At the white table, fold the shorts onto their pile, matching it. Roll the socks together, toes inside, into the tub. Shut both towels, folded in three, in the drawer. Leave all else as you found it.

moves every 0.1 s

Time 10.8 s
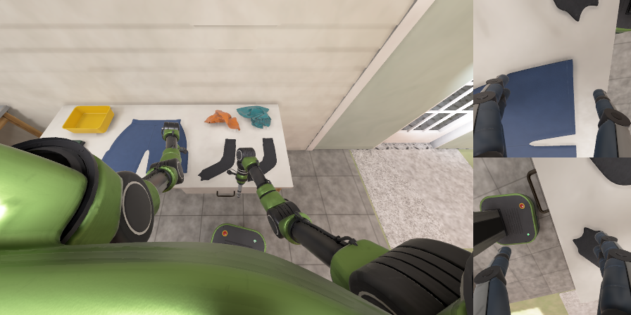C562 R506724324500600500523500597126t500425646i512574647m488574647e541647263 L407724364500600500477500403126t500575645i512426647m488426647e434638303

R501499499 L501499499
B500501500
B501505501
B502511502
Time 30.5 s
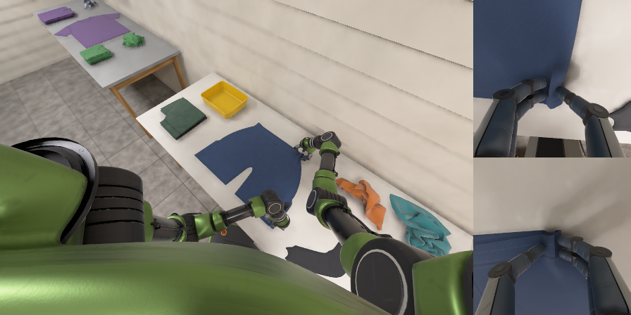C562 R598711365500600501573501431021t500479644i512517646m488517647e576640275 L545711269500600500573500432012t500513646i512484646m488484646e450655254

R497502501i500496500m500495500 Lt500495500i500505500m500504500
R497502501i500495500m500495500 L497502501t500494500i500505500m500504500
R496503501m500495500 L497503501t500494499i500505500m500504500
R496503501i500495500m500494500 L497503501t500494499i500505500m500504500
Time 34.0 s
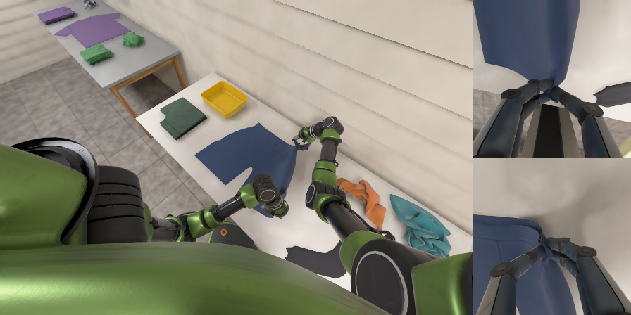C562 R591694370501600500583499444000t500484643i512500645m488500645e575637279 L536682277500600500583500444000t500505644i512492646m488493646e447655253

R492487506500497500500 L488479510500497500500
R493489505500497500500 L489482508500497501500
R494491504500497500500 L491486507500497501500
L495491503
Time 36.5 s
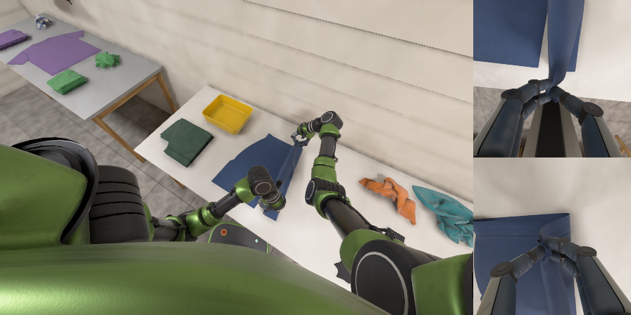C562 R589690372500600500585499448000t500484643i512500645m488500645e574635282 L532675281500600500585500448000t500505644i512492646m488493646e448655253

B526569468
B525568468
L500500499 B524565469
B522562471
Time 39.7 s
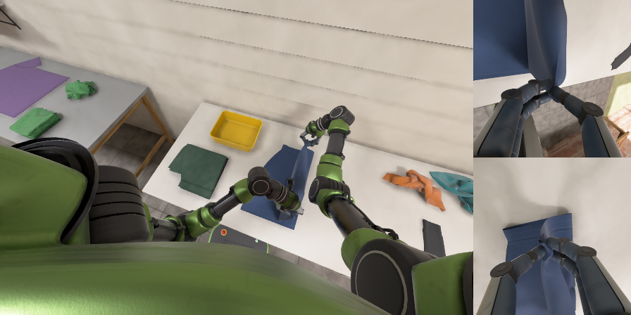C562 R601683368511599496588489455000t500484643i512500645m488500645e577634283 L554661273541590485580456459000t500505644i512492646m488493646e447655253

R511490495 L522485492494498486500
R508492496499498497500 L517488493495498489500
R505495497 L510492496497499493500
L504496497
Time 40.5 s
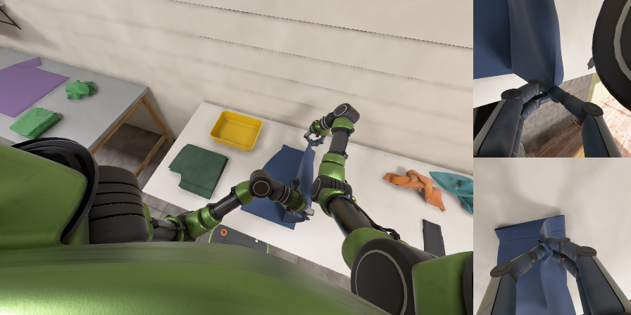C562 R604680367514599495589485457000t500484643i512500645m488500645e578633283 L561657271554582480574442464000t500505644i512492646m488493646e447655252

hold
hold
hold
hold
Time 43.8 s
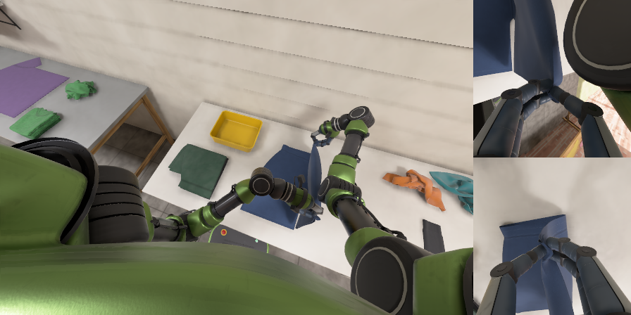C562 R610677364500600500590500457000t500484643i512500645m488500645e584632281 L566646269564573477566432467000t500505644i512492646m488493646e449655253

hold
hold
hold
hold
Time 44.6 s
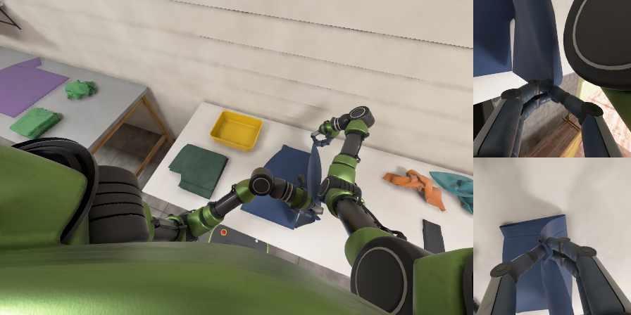C562 R610677364500600500590500457000t500484643i512500645m488500645e584632281 L566646269564573477566432467000t500505644i512492646m488493646e449655253

hold
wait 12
R498500500500500499500 L496503500
R496502501499500498500 L492508501500499501500
R493504502499500496500 L487515503500499502500
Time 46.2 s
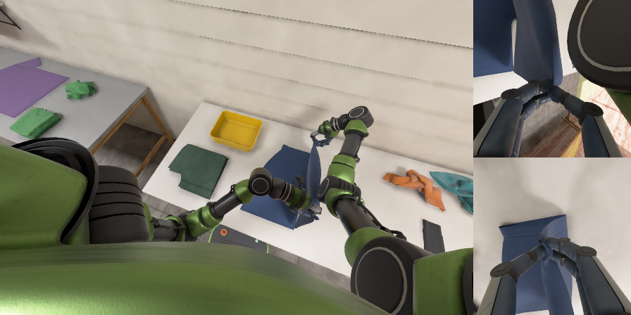C562 R609678365501600499590499457000t500484643i512500645m488500645e584632282 L564648270564574477566433468000t500505644i512492646m488493646e448655253

R490506502498499495500 L484519504500499502500
R488507503498499494500 L482522505500499503500
R488508503498499494500 L481524505
R488509503499499495500 L481524505501499503500
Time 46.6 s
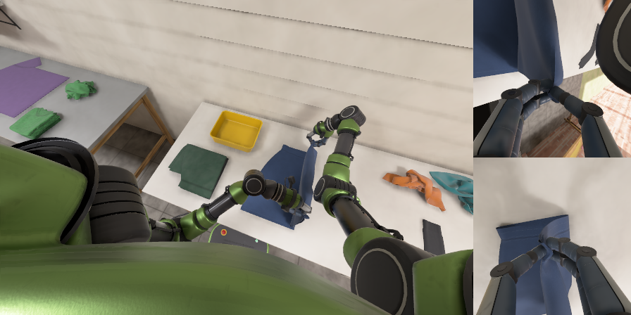C562 R607681366508600497590492458000t500484643i512500645m488500645e581632282 L559655272562575477569434469000t500505644i512492646m488493646e443655250

R488510503499499495500 L481525505
R488510503499499496500 L482524505501499502500
R488510503499499496500 L482525505500499502500
R487510503499499496500 L482524505500499503500
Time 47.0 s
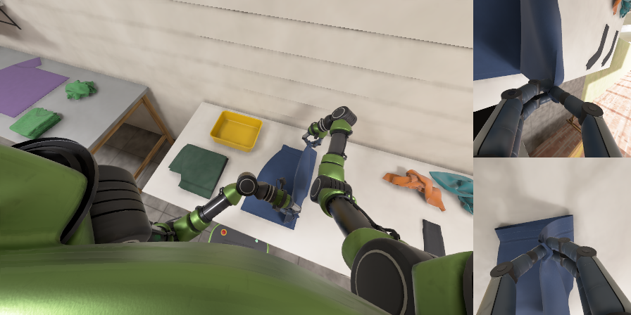C562 R603684367512599496590487459000t500484643i512500645m488500645e578633283 L553664274560577479571436469000t500505644i512493646m488493646e437654246

R488510503499499496500 L482525505
R487510504499499497500 L482524505501500502500
R488510503498499497500 L482525505501500502500
R488510503498499497500 L482524506501500502500
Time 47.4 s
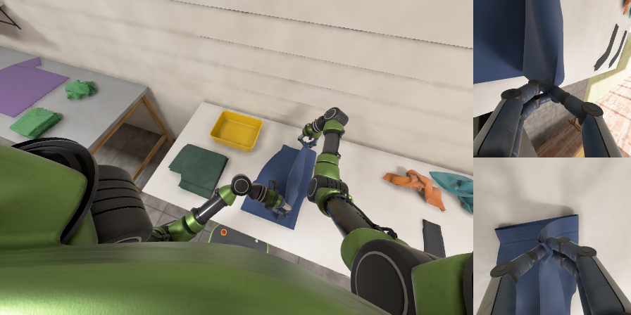C562 R599688369516598494590483460000t500484643i512500645m488501645e576633284 L547672276558579479572438469000t500505644i512493646m488493646e434653243

R488510503499499496500 L482524506500499502500
R488510503499498496500 L481524506500499502500
R487510503499498496500 L480523506500499502500
R487510504499499497500 L480523506
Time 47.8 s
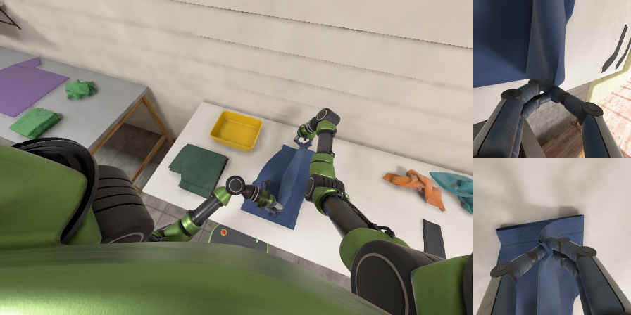C562 R596692370520598493590479462000t500485643i512500645m488501645e573633285 L542679278557580480574440470000t500505644i512493646m488493646e431652239

R488510504499499497500 L480523506501500502500
R488510504499499497500 L480522506501500502500
R488510503499499496500 L479523506501499503500
R488511503498499496500 L479522506
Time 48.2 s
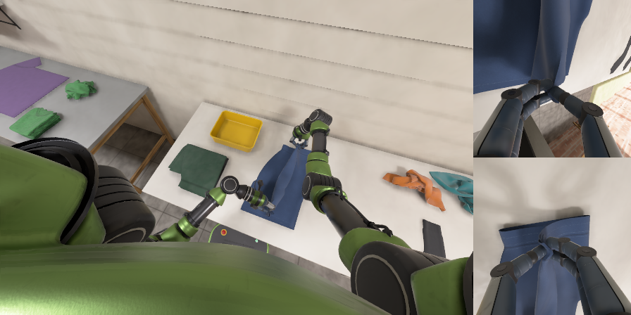C562 R592696371525597491589474464000t500485643i512500645m488501645e571633286 L534688281555581481575442470000t500505644i512493646m488493646e430652235

R487511503499499496500 L479522506500499502500
R487511504499499497500 L479521506500499502500
R487511504499499497500 L479521507500499503500
R487511504 L479521507
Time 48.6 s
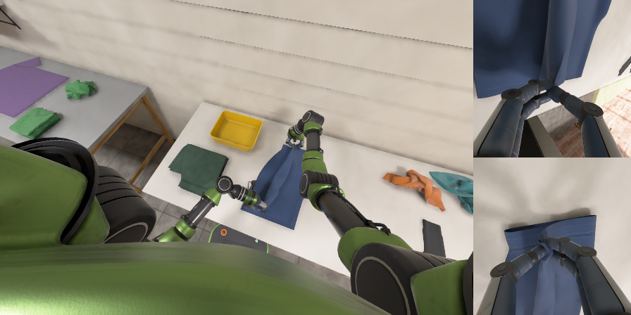C562 R588700373528595490589470465000t500485643i512500645m488501645e569631288 L528695283553583481577444471000t500505644i512493646m488493646e431651232

R487512504499499498500 L479521507501500503500
R486512504499499498500 L479521506501500503500
R486512504499499498500 L479520506501499503500
R488510503499499498500 L482518505500499503500
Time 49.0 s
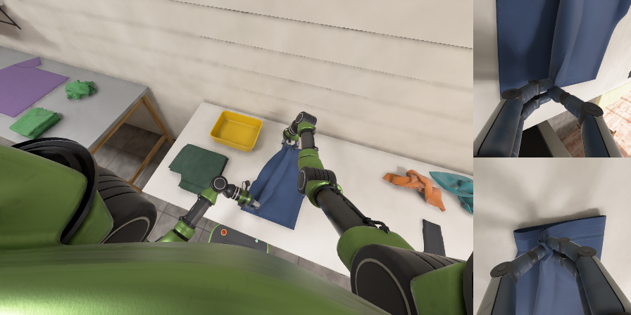C562 R583704375531595489588467467000t500485643i512500645m488501645e567629291 L521703286551584482579446471000t500505644i512493646m488493646e432651229

R491508502499499498500 L485513504
R494504501 L491508502500500502500
hold
hold
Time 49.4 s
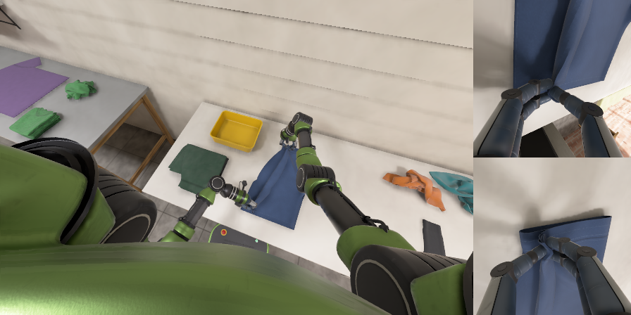C562 R581706375532594488588466468000t500485643i512500645m488501645e566628293 L518706287549585482580447471000t500505644i512493646m488493646e434651228

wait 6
R500500499t500518492i500487492m500486492 Lt500481488i500516492m500515492
Rt500505498i500504499m500503499 Lt500498497i500501498m500500498
Rt500490502i500523502m500520501 Lt500519501i500483501m500483501
Rt500484503i500529502m500526502 Lt500526502i500477501m500477501
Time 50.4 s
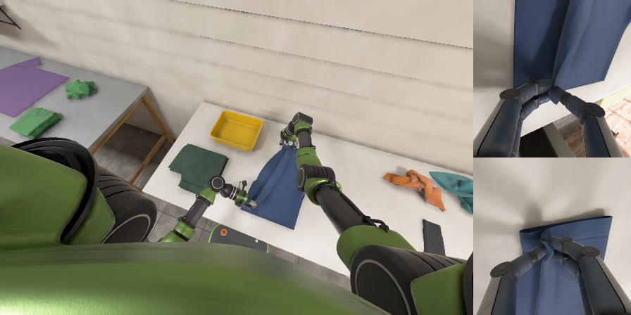C562 R581706375532594488588466468005t500484643i512506645m488506645e566628293 L518705287549585482580448471001t500508643i512490645m488490645e434651228

Rt500481503i500527501m500527501 Lt500527502i500476501m500477501
R500499499t500490501i500515500m500517500 Lt500514500i500487500m500487500
Ri500506500m500507500 Lt500504500i500496500m500495500
Ri500501500
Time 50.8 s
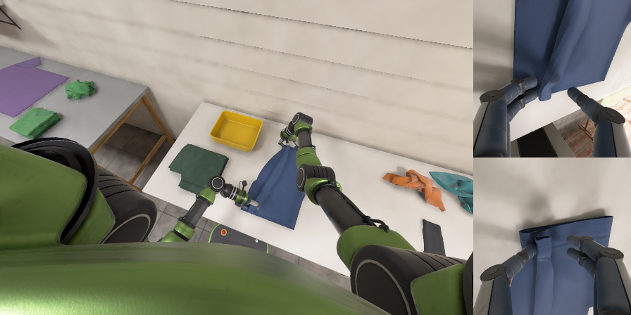C562 R581706375532594488588466468046t500468645i512531647m488531647e566628293 L518705287549585482580448471046t500532645i512469646m488469646e434651228

Rt500501500
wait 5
R498499500 L498500500
R495499501501500502500 L495500502501500501500
R491498503502500503500 L489499504502500503500
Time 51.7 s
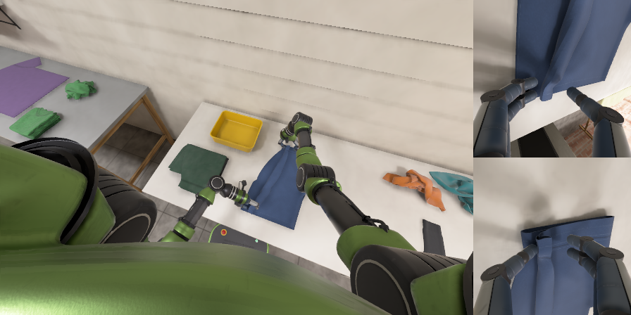C562 R580706376531594489589467467045t500469646i512531647m488531647e565627293 L517706287549585482580448471046t500532645i512470647m488469646e434651228

R487498504502500505500 L484498506502500505500
R483498505502500506500 L480497506502500506500
R481497505502500507500 L479497507502499507500
R481497505502500506500 L478496507503500507500
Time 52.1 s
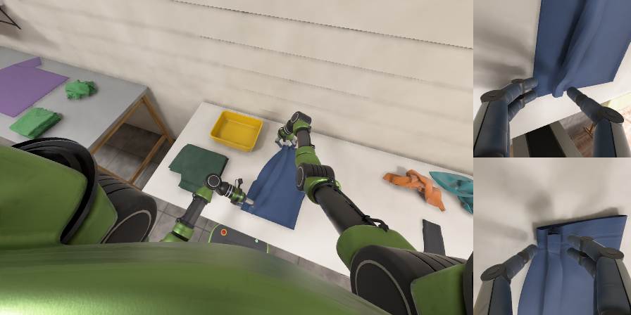C562 R575706378525596491591474467045t500469646i512531647m488531647e565627294 L510705290543589485584454470046t500532645i512470647m488469646e435650226

R482495505503500506500 L478495507503500507500
R482494505503500506500 L479493507503500506500
R482491505502500506500 L479491507502500506500
R483489505502500506500 L480488507502500506500
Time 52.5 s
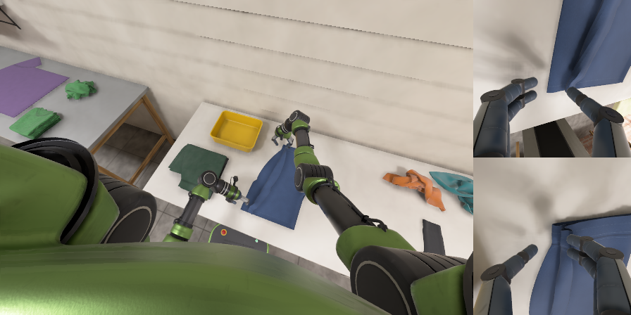C562 R569704380518598493592481466045t500469646i512531647m488531647e564627293 L503703292537592487587461468046t500532645i512470647m488469646e437650224

R486485505502500506500 L482486506502500507500
R489483503503500507500 L485483505502500507500
R491480502503500507500 L488481503502500507500
R494477501502500506500 L490480502502500506500
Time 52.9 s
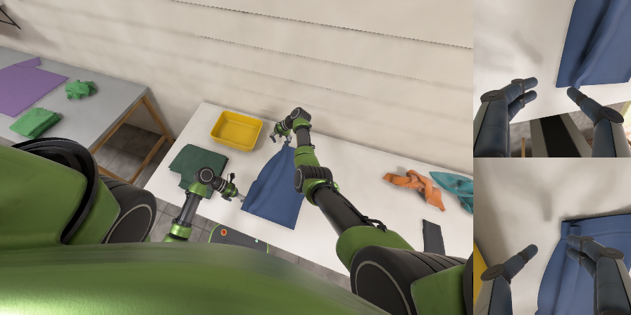C562 R565699381512599496593488466045t500469646i512531647m488531647e564628292 L498698294531595489589468468046t500532645i512470647m488469646e438650224

R495475501502500506500 L493479502502500506500
R497477500502500505500 L495481501502500505500
R498482499 L497483501502500504500
R499487499501500502500 L498489500
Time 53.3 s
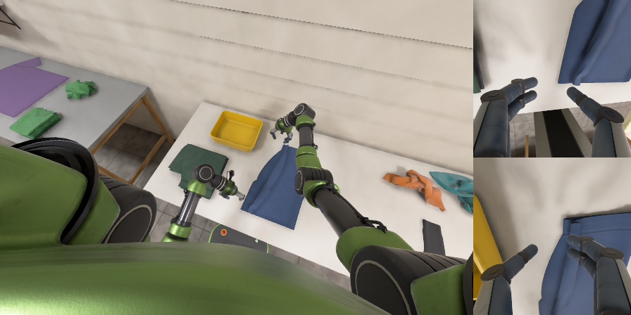C562 R564691382506600499594494465045t500469646i512531647m488531647e564630291 L496691295524597492591474467046t500532645i512470647m488469646e438650224

L500494499
R500496499 L500497499
hold
hold
hold
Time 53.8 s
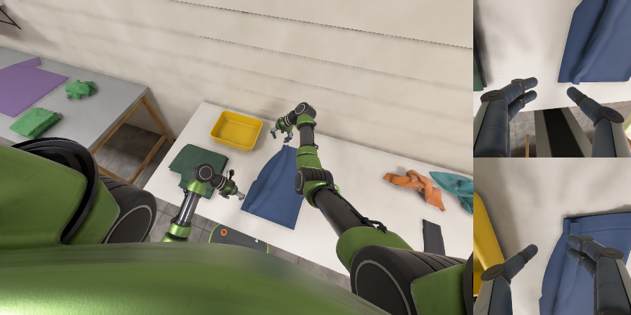C562 R564690382505600499594495465045t500469646i512531647m488531647e565630291 L496690295524597492591475467046t500532645i512470647m488469646e438650224

L500500499 B500499500
B498492496
B494479490
B490463484
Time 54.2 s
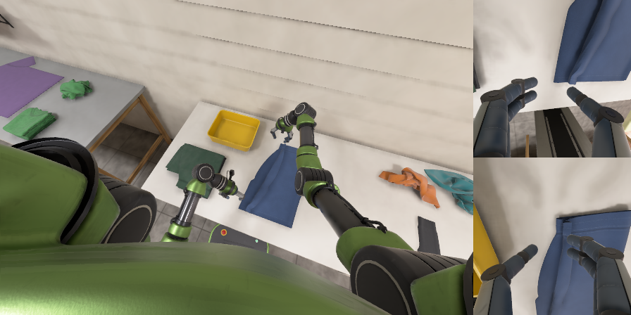C562 R565690381506600498594494465045t500469646i512531647m488531647e565630290 L497690294525597492591474467046t500532645i512470647m488469646e439650223

B487451479
B485444475
R503499498500500501500 B484442473
B485446475
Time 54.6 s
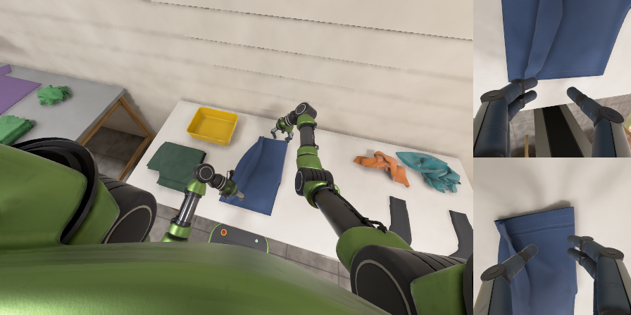C562 R563690382505600499594495465045t500469646i512531647m488531647e560630293 L495690295524597492591475467046t500532645i512470647m488469646e433650225

L497500501500500500500 B487455479
L496500501 B491468485
B495483492
hold
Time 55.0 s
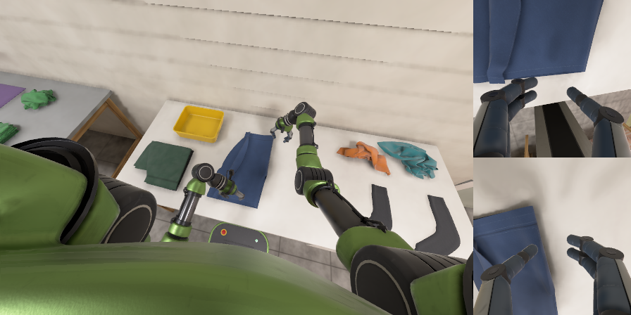C561 R562690383504600499594496465045t500469646i512531647m488531647e562629293 L494690296523597492591476467046t500532645i512470647m488469646e436650226

hold
hold
hold
hold
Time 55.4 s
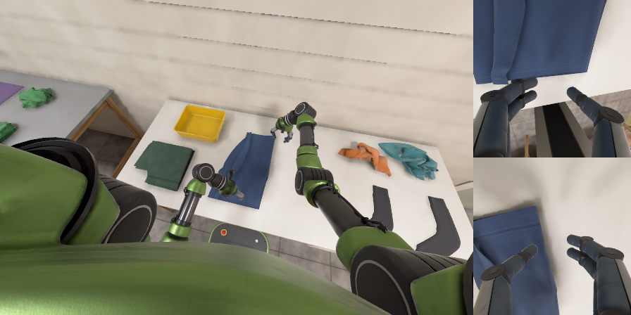C562 R564690382505600498594495465045t500469646i512531647m488531647e566629290 L496690295524597492591475467046t500532645i512470647m488469646e439650224

hold
hold
hold
hold
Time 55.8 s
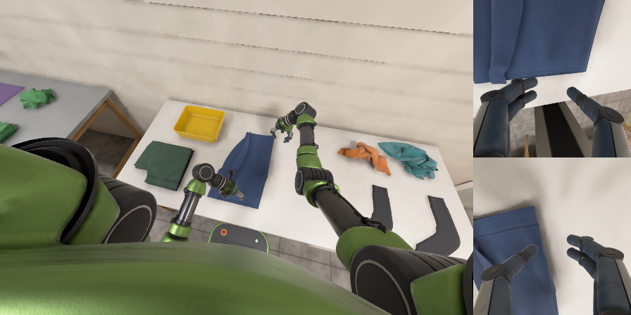C562 R564690382505600499594495465045t500469646i512531647m488531647e565630291 L496690295524597492591475467046t500532645i512470647m488469646e437650225

R500499500500502500500 L500503504499497502500t500506500i500494500m500494500
R502499500500504500500 L502507510499494504500t500515500i500485500m500486500
R504500502500507500500 L504512519498490507500t500522500i500478500m500478500
R505500503500509500500 L506515526497487509500t500526500i500474500m500474500
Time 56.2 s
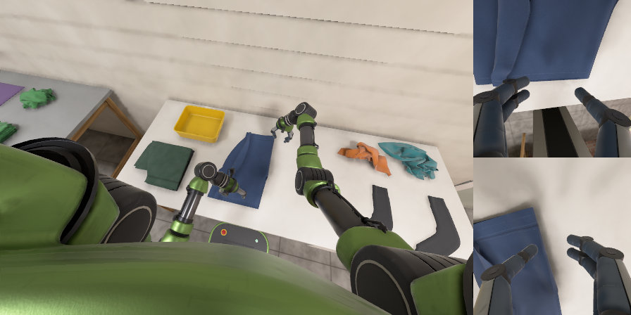C562 R564690383505600498592495461045t500469646i512531647m488531647e565630291 L496693299519598492594479474078t500549646i512453647m488453647e438651227

R505500505500511500500 L507517531497484510500t500520500i500480500m500480500
R505500505500512499500 L509516532497483510500
R505500505500512499500 L511515533498482510500
R505499505501512500500 L513513534499482509500
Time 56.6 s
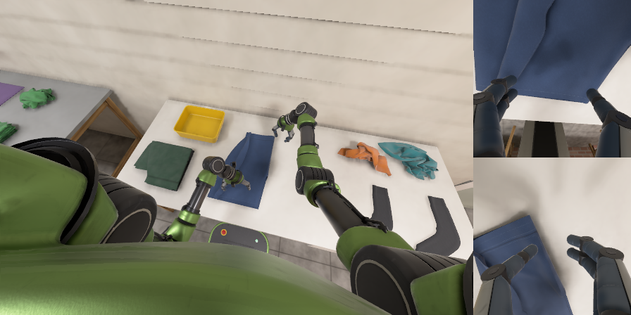C562 R566691384505600497586494449045t500469646i512531647m488531647e565629291 L499698310509599491599490494109t500564646i512438647m488438647e441653237

R504499505501513500500 L515512535500481509500
R505499506501513501500 L517510536501481508500
R505499506501513501500 L520509537502481507500
R505499506501513501500 L522507537502481505500
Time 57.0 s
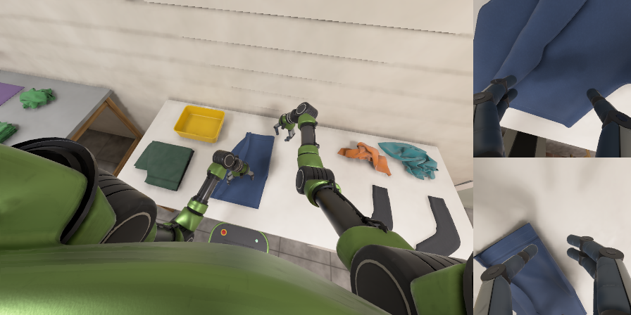C562 R568690387503600497577496436045t500469646i512531647m488531647e565629291 L505702323502600492599500516110t500564646i512438647m488437647e445655247

R505499506501514501500 L525505538503480504500
R504499507502514501500 L528502539504480503500
R505498507502514501500 L531500539505480502500
R505498507502513501500 L533498538505481501500
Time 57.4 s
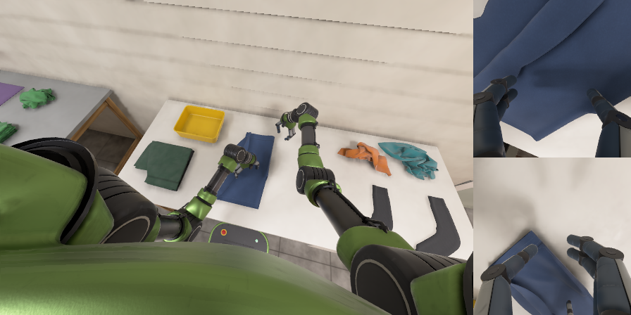C562 R569690389502600498566498425045t500469646i512531647m488531647e566629291 L514703336499600496592503538110t500564646i512438647m488437647e451655258

R504498506502511501500 L530497532505484500500
R502498505502509502500 L524496525505488499500
R501499502 L515497514503493499500
hold
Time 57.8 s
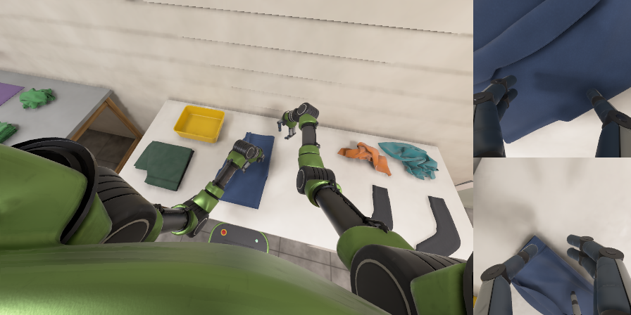C562 R570690391500600500558500419045t500469646i512531647m488531647e566629291 L522703344500600499586500551110t500564646i512438647m488437647e456653265

hold
hold
L499503499501499500500
L498507499501498500500
L496513500500496500500
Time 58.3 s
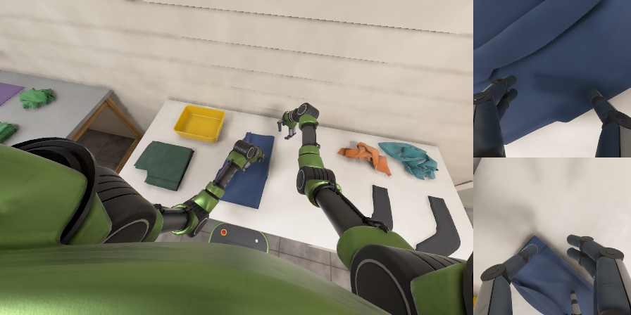C562 R570690391500600500558500419045t500469646i512531647m488531647e566629291 L522703344500600500586500552110t500564646i512438647m488437647e457654265

L492516500500495500500
L488515502500493500500
L483512502501492500500
L480507504501491500500
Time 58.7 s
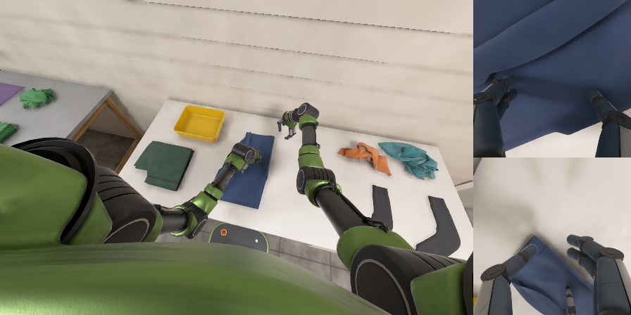C562 R570690391500600500558500419045t500469646i512531647m488531647e566629291 L519709345500600500582500558110t500564646i512438647m488437647e455654264

L478503504501492500500
L478501504500492500500
L477500504500493500500
L477499504500493500500
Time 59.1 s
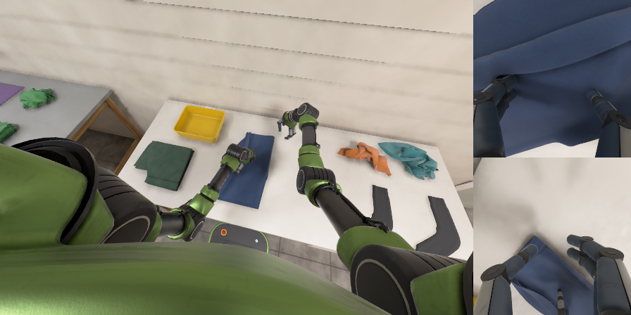C562 R570690391500600500558500419045t500469646i512531647m488531647e566629291 L512710347500600500576500565110t500564646i512438647m488437647e453654261

L477499504500494500500
L477499504500494500500
L478499504500494500500
L478499505500494500500
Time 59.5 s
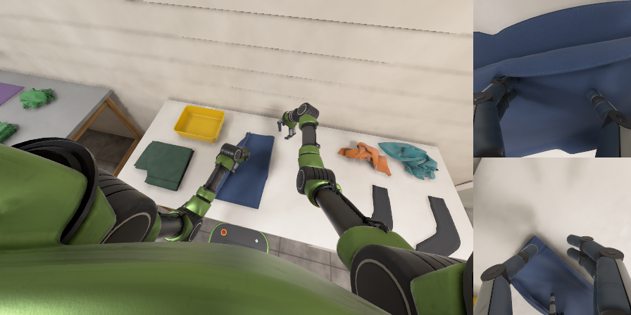C562 R570690391500600500558500419045t500469646i512531647m488531647e566629291 L504709348500600500571500570110t500564646i512438647m488437647e451655259

L478500505500494501500
L477500505500494501500
L477500504501494501500
L477499504501495500500
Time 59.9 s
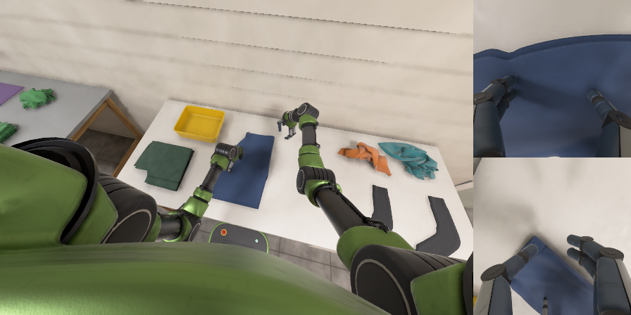C562 R570690391500600500558500419045t500469646i512531647m488531647e566629291 L497710350500600500566500575110t500564646i512438647m488437647e450655258

L478499505501495500500
L478499506500495500500
L478500506500495500500
L478500505500495500500
